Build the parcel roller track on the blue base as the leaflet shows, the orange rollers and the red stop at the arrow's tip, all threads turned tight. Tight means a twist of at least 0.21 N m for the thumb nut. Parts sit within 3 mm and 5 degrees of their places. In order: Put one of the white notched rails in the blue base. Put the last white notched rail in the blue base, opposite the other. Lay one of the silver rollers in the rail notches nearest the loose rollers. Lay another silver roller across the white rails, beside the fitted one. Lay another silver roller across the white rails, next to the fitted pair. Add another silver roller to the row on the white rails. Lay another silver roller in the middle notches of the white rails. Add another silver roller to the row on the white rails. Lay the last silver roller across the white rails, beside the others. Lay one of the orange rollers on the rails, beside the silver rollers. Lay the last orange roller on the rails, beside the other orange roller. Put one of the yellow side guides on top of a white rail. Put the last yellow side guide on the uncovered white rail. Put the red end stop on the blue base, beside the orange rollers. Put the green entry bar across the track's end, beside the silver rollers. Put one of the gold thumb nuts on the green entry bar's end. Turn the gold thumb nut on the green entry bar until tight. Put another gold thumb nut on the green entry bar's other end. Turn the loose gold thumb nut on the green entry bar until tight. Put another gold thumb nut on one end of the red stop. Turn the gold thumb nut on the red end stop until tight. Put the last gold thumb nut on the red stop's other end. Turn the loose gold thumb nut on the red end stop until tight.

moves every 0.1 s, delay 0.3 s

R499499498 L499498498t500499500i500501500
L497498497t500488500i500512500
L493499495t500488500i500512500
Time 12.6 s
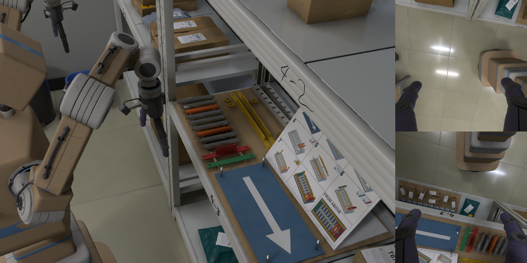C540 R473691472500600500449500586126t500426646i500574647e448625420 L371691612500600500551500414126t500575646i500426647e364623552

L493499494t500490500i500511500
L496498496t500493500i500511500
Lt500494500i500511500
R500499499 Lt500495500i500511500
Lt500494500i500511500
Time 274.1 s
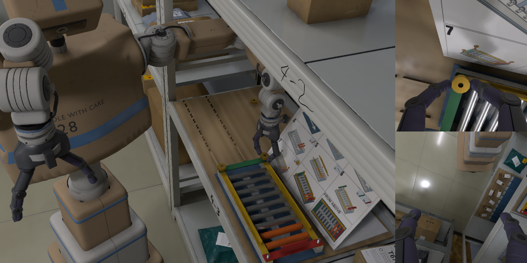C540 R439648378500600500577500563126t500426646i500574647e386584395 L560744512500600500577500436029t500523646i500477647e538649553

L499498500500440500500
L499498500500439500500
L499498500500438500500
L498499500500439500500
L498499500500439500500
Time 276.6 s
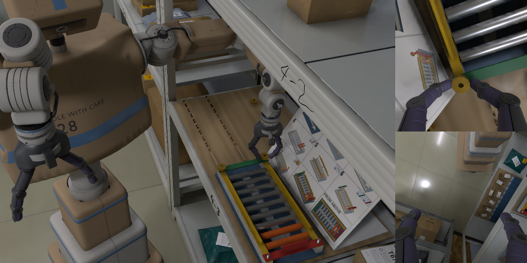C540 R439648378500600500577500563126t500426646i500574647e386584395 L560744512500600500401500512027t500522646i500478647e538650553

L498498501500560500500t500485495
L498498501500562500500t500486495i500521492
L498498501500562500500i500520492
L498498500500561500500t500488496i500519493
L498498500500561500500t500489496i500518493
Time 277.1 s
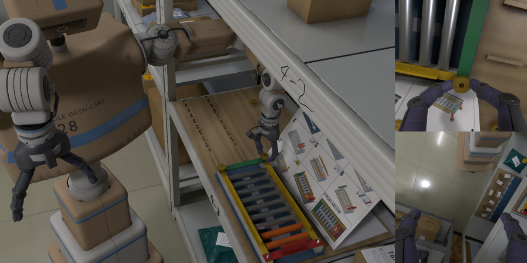C540 R439648378500600500577500563126t500426646i500574647e386584394 L560744512500600500465500594022t500520645i500481646e538650553

L498498500500561500500i500517494
L499498500500561500500t500490496i500516494
L499498500500560500500t500490497
L498498500500561499500i500515495
L498498501500560499500
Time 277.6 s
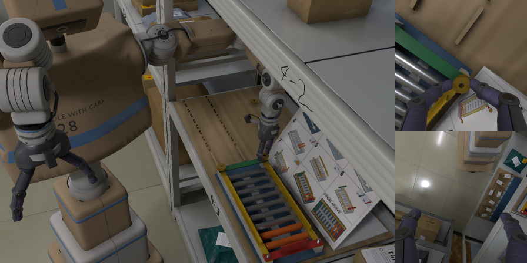C540 R439648378500600500577500563126t500426646i500574647e386584394 L560744512500600500568500573023t500520645i500481646e538650553

L499498501500561500500
L499498500500561500500t500491497i500514495
L498498500500562499500i500513495
L498498500500562499500t500492497i500512496
L498498500500561500500
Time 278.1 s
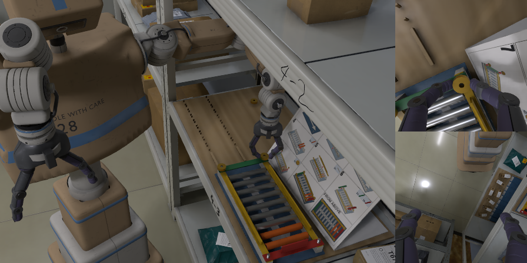C540 R439648378500600500577500563126t500426646i500574647e386584394 L560744512499600500596500473023t500521646i500481646e538650554

L498498500500561500500
L498498500500561500500e502497499
L498498500500561500500
L498498500500561500500
L498498500500561500500
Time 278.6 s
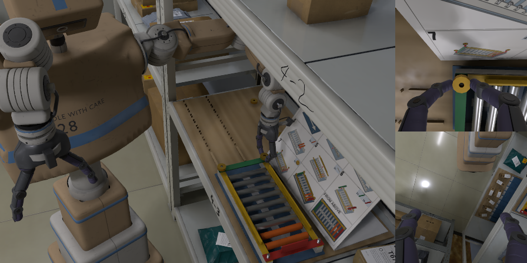C540 R439648378500600500577500563126t500426646i500574647e386584394 L560744512500600500529500404023t500521646i500481646e537650554

L498497500500556500500
L498498500500536500500
L498498501500515500500
hold
hold
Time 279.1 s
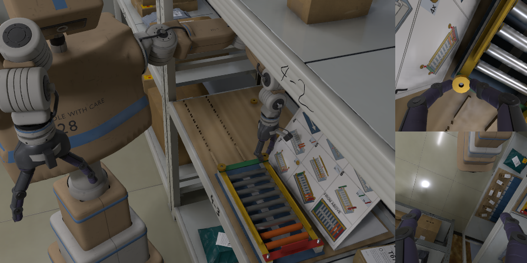C540 R439648378500600500577500563126t500426646i500574647e386583394 L560744512500600500424500435023t500520645i500481646e538649553

L498498500500497500500t500494498i500510497
L498498500500492500500t500498499i500503499
L498498501500472500500t500501500i500499500
L498498501500451500500t500503500i500497500
L498498500500440500500
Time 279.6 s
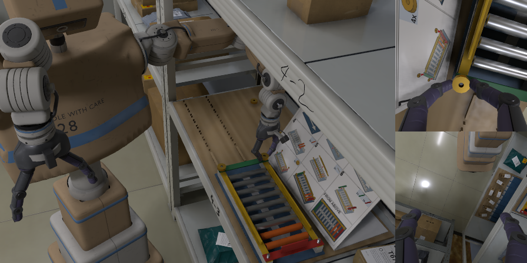C540 R439648378500600500578500563126t500426646i500574647e386583394 L560744512500600500422500438024t500520645i500480647e538649553

L499498500500440500500
L499498500500439499500
L499498500500440499500i500499500
L498498500500439500500
L499498500500439500500
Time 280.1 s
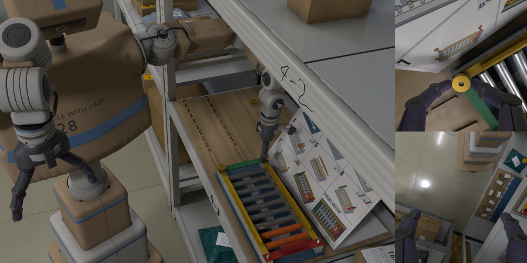C540 R439648378500600500577500563126t500426646i500574647e386583394 L560744512499600500491500400030t500524646i500477647e538650553

L499498500500439500500
L498499501500439500500
L498499500500439500500
L499498500500438500500t500500501
L499498500500438500500
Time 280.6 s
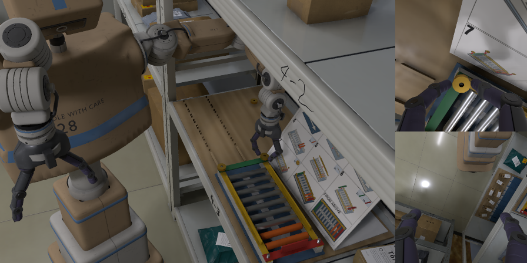C540 R439648378500600500577500563126t500426646i500574647e386583394 L560744512500600500590500456031t500524645i500477647e537650554

L498498501500439500500
L498499501500440500500
L499498500500440500500e502499498
L499498500500438500500
L499498499500439500500
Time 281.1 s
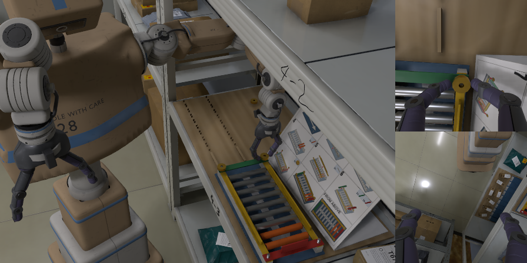C540 R439648378500600500577500563126t500426646i500574647e386583394 L560744512500600500585500553031t500524646i500477647e537650554

L498499500500439500500
L498498500500438500500
L499498501500439500500
L499498500500439500500
L498499500500440500500
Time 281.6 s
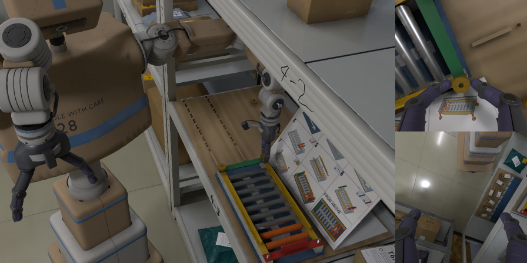C540 R439648378500600500577500563126t500426646i500574647e386583394 L560744512500600500481500598031t500524646i500477647e538650554

L498498500500439500500
L499498500500440499500
L499498501500444499500
L499498500499464500500
L498498500500486500500
